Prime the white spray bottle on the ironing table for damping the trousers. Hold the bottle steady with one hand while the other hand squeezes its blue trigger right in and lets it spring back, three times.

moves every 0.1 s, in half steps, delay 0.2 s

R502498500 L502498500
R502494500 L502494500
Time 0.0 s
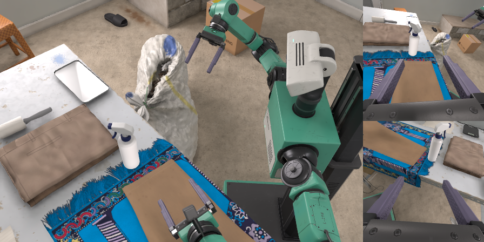C551 R514700477454553429414494551080e588723528 L498687347463538585583472549080e584699306

R502482502e500484500 L502484502e500484500
R502468502e500470500 L502468502e504464499
R502454502e500456500 L502452500e496460501
R502446500e500446502 L502444500e485466499
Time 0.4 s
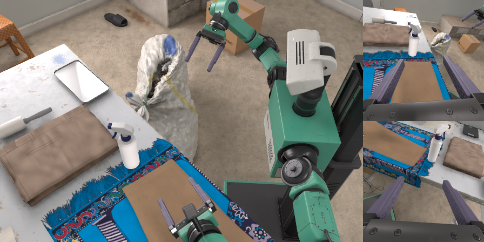C551 R514698477454553429414494551080e588722528 L498685347463538585583472549080e583698306

R502446500e500448502 L502446500e490462500
R502456500e500456500 L502456500e500458500
R502458500e500460500 L502458502e502458500
R502458500e500460500 L502456502e500458500
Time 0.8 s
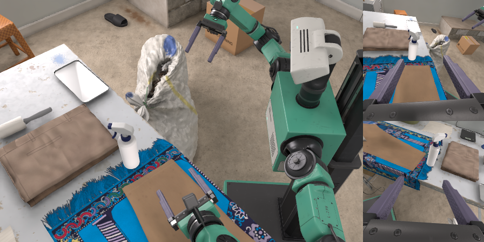C551 R514687477454553429414494551080e588711529 L498674347463539585582472549080e582689306

R502458502e500458500 L502458502e500460500
R502460502e500460500 L502460500e502458500
R502464500e500466498 L502464500e506456501
R502476500e501478496 L502476500e510458500
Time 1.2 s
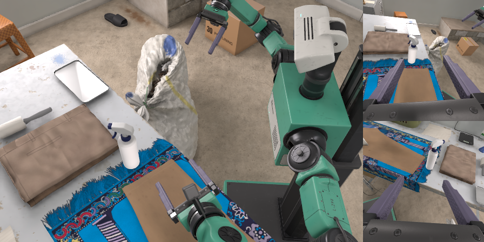C551 R514679477454553429414494551080e588702529 L498666347463538585582472549080e582680306

Le508478500
hold
hold
L502498502
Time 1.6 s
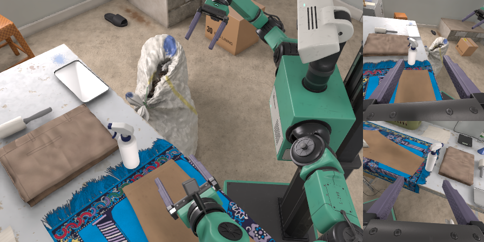C551 R514674477454553429414494551080e588697528 L498661347463538585583472549080e584672306

hold
hold
Re491508498
Re485514495
R500500500e482514494 L500500502
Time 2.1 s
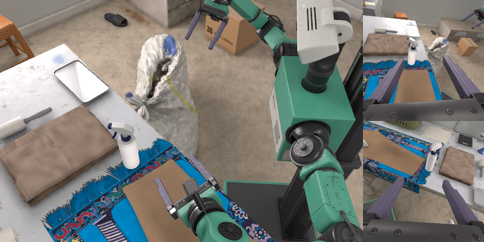C551 R514674477454553429414494551080e588697528 L498661347463538585583472549080e584672306

R483510489498498500500e485510495 L495518513498498502500
R466522477494494501500e489502498 L488540529497498505500
R448534466492492500500 L479560543497496507500
R435540457490492500500 L470574551498496509500
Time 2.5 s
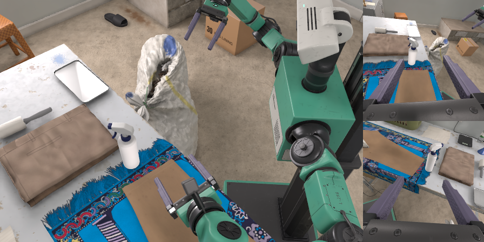C551 R513675476454553428414494550080e585700527 L497663348462539584582472549080e585672306

R431542454490492500500 L469580554498496509500
R431542454488492503500e452518484 L469580556496494509500
R431542454488492503500 L469578556496494509500
R432542451488492501500 L469578556496494509500
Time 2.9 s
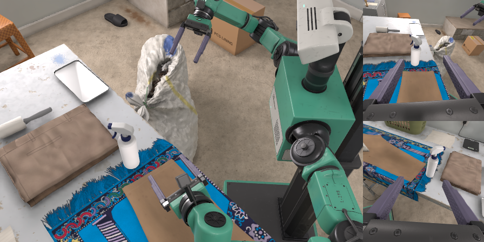C551 R500684468460548422411498545080e581697527 L491678359458538583583478552080e587672306

R432544449490492500500 L467578556496494511500
R431544447490492502500 L467578558496496511500
R433542447488492503500 L467576558496496509500
R434542449488492501500 L467576558496494509500
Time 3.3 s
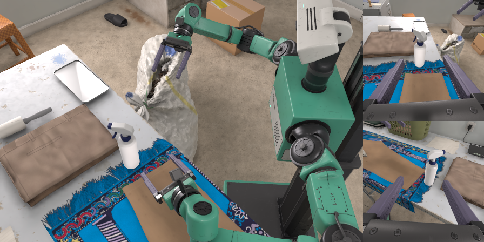C551 R485693458465541416408502539080e567705520 L484695371452537580582485556080e584675306

R435542446490492500500 L466576561496494509500
R437542444490494500500 L464574561496494509500
R438542442490494500500 L462572561496494509500
R442540439490492502500 L462568561496494509500
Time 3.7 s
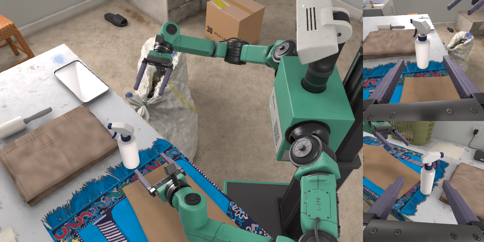C551 R470703446472534411405504532080e553710508 L476712384447536577581492559080e574685307

R457530442490494502500 L465554555497496507500
R473520453492496500500 L470536543499496506500
R488510474 L485518524
R500502490 L498504509
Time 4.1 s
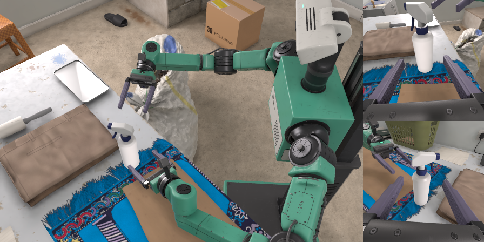C551 R458711434477528407404506526080e543709494 L468727397443535574579498561080e563697313

L502498502498500500500
hold
hold
hold
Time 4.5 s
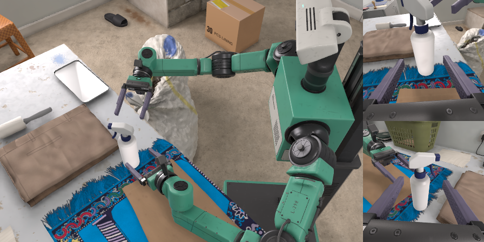C551 R456713430478526406403507525080e541709490 L466729400441534574578500562080e560700315

hold
R504496501
L504496499
hold
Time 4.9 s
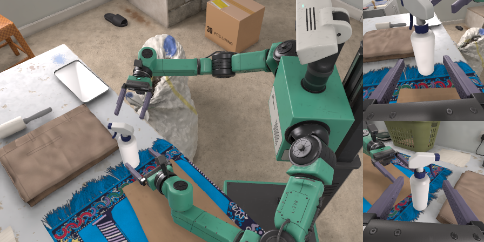C551 R456713430477526406403507525080e541709490 L466729400441534574578500562080e560700315

hold
hold
R502500500 L485510524
R500502498 L469520546
R497504495 L457526558
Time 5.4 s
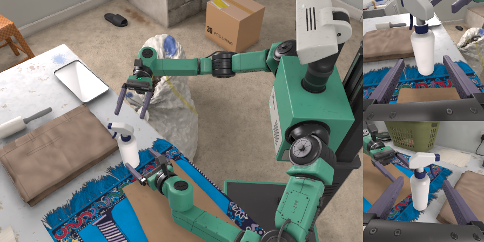C551 R456713430477526406403507525080e541709490 L466729400441534573578500562080e561700315

R497504488500498502500 L457526558500498500500
R498504480 L463520549
R498504472 L473514536
R496506460 L483510524
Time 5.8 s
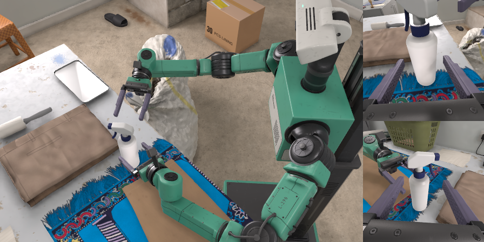C551 R455714429478526406403507525080e540709489 L457734411441534574578500562080e550705323

R494510452 L489506515500500500496
R491512451 L495502507
R492512453
R493508459 L502498500500500500496
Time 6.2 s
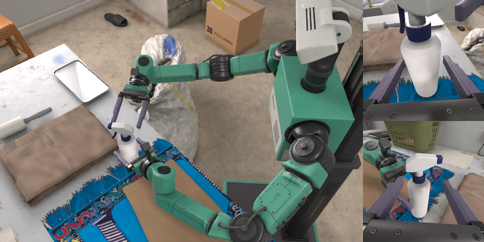C551 R453716421478526406403506524080e538708484 L453737417441534573578500562080e545707329

R495506468 L502496500500500500496
R497506478 L502496500500500500496
R499502486 L502498502500500500496
L502498502500500500496
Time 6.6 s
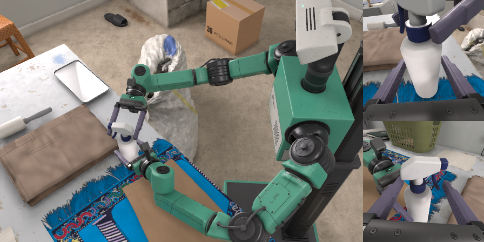C551 R451718412478526406403506524080e536707478 L452737417441534574578500562072e545708330

R504498499 L502498502500500500496
L502498500500500500496
L502498500500500500496
L502498500500500500496
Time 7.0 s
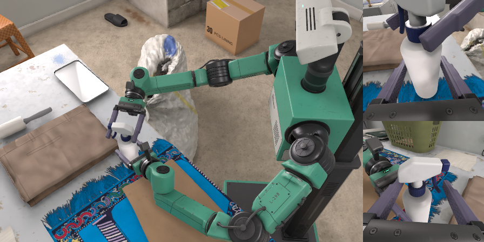C551 R451719410478526406403506524080e536707476 L452737417442534574578499562064e545707330

R504498501500500500494 L502498502498500502496
R506498501498502498500
R510498500 L502498500500498500496
R508498500500502500500
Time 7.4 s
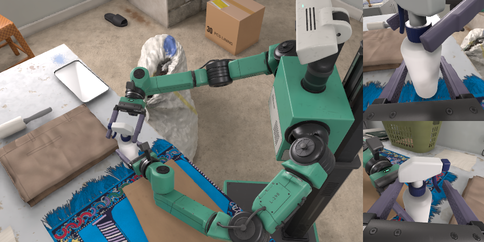C551 R451719410478526406403506524080e536707476 L452737417441534574578500562059e545708330

L500498500500500500505
hold
R504500501500500500460
R504500501500500498460
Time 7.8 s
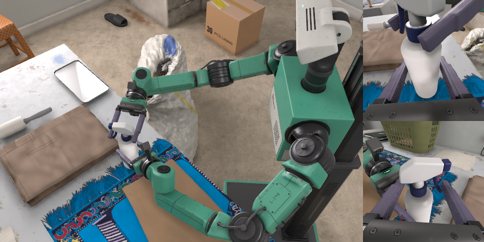C551 R452719410477526406404507526074e537709478 L452737417441534573578500562059e545707329

R504500501500500498490
R504500501500500500490
R504500501500500500490
R504500501500500498490
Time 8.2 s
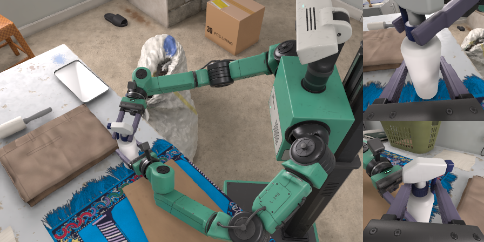C551 R452719410477525406404507526043e537709478 L452737417441534573578500563059e545707330

hold
hold
hold
hold
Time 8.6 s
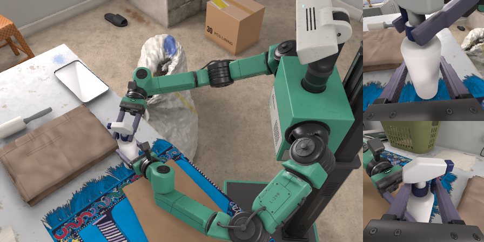C551 R452719410476525406404506526043e537709478 L452737417441534573578500563059e545707330

R504502499500500498536
hold
hold
R502496502
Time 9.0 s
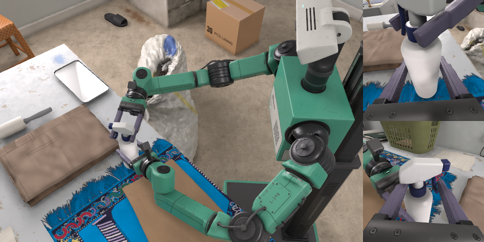C551 R452719410476525406404506526074e537709478 L453737417441534573578500562059e545707329

R502496502500500500460
R504498501500500500460
R504498501500500500460
R504498501500500500460
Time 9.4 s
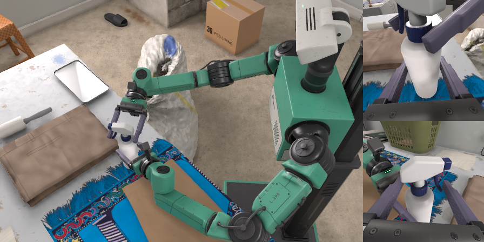C551 R452719410477525406404507526079e537709478 L452737417441534573578500563059e545707330

R502500500500500500490
R504500499500500500490
R504500499502500500490
R504500499502500498490
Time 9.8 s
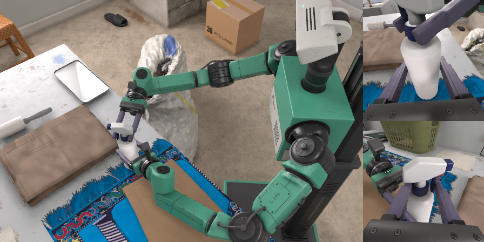C551 R452719410476525406404507526043e537709478 L452737417441534573578500563058e545707330

R504500499500500498500
hold
hold
hold
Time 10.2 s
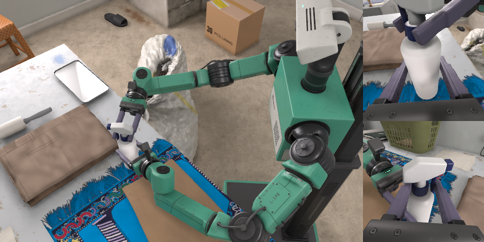C551 R452719410476525406404506526043e537709478 L452737417441534573578500563058e545708330

hold
R504500499500500498536
hold
hold
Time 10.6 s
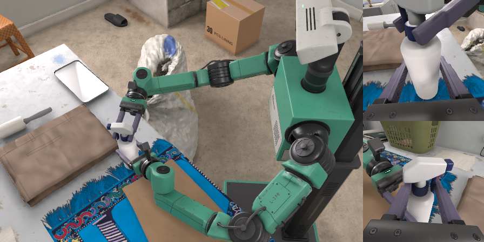C551 R452719410476525406404506526043e537709478 L452737417441534573578500563058e545707330

hold
hold
hold
R504498501500500500460
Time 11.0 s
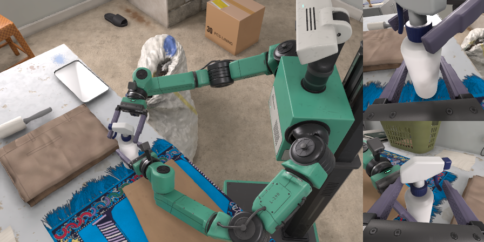C551 R452719410476525406404507526079e537709478 L452737417441534573578500563058e545708330

R502498502500500500460
R502498502500500500460
R504498499500498500476
hold
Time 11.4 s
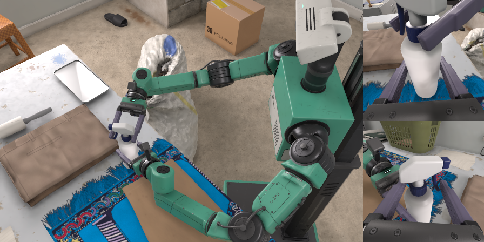C551 R452719410476525406404507526053e537709478 L452737417441534573578500562058e545708330

hold
hold
hold
R504502501500500500537
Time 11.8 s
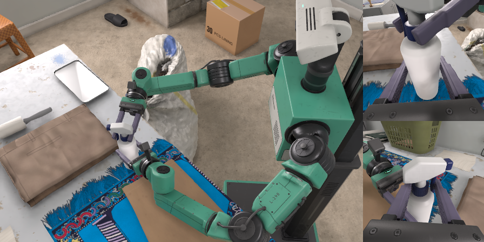C551 R452719410477525406404507525043e537709478 L452737417441534573578500563058e545707330

hold
hold
hold
hold
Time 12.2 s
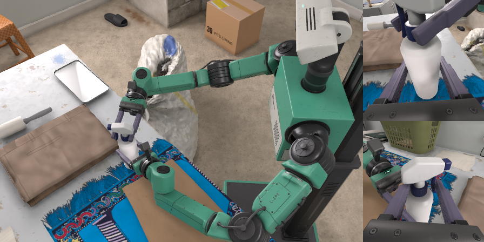C551 R451718410476525406404506526064e537709478 L453737417441534573578500562058e545708330

R504496501 L502496500500500500505
R503494505
R502492518
R506488538 L502496502500500500522
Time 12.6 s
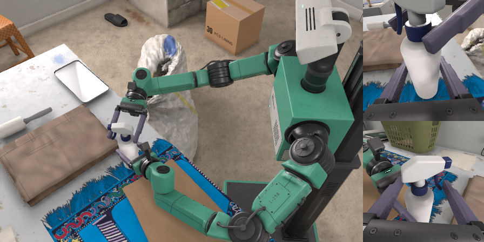C551 R452719410477525406404507526080e537709478 L452737417441534573578500562058e545707330

R515482560
R521476577 L506498501
R522472581 L507498496
R520470573500500500500 L517490482
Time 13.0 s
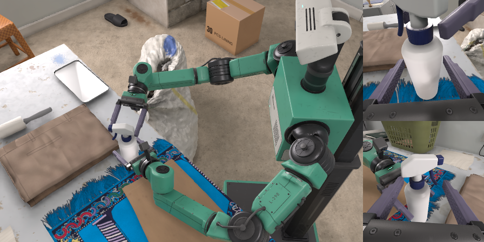C551 R453717417477525406404507526080e538709483 L452737417441534574578500562080e545707330

R519472559 L534480458
R516474546 L550468438
R513478532 L561460430
R509482523 L559456432
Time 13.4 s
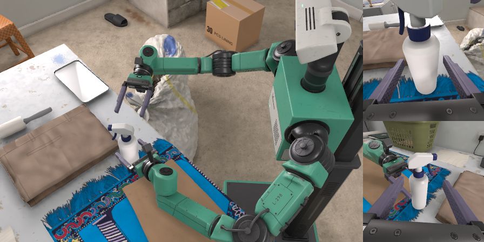C551 R456711433476525406404507526080e542709493 L456735413441534573578500563080e549705325

R506488517 L551456442
R504492511 L534466460
L517482482
hold
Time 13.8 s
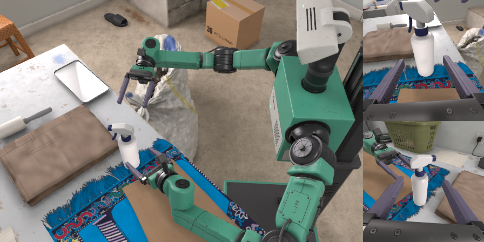C551 R458708438477525406404507526080e543708496 L466727400441534573578500563080e562698313

R500500500
hold
hold
hold
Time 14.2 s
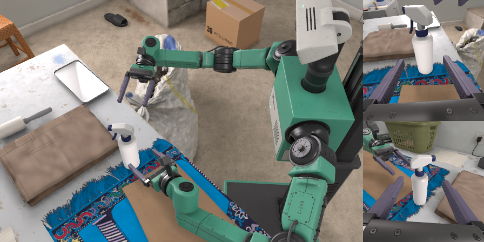C551 R458707439477525406404507526080e543708496 L469724396441534573578500562080e565696312

hold
hold
hold
hold
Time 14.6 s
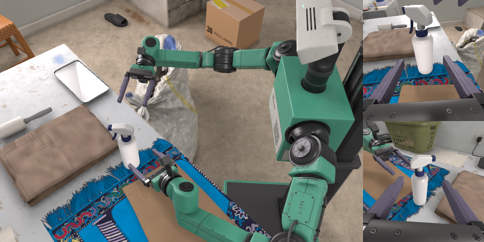C551 R458707439477525406404507526080e543707496 L469724396441534573578500562080e565696312

hold
hold
hold
hold
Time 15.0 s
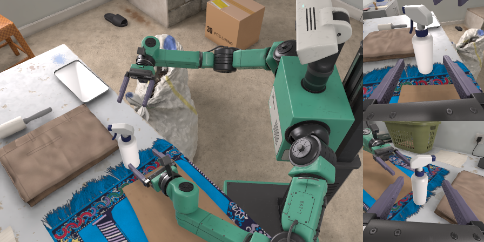C551 R458707439477525406404507526080e543707496 L469724396441534573578500562080e565696312

done
